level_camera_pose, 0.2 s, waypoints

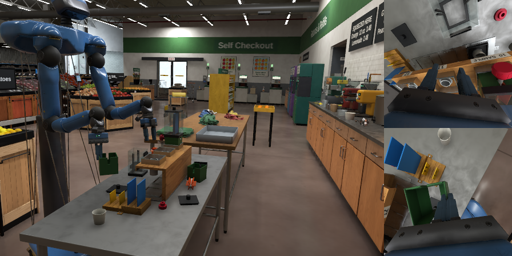R -454 416 1400, 11 95 -28, -93 0 -36, 4. L -243 382 1723, 14 97 -20, 68 5 73, 47. Base. Camera 634, 0 18 98, 100 -3 0
R386604600511595472407500464004 L439595681514597480568505573047 B500500500

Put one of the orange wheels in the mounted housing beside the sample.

R393596608517595475413502450000 L433599693514597481568505573047 B500499500
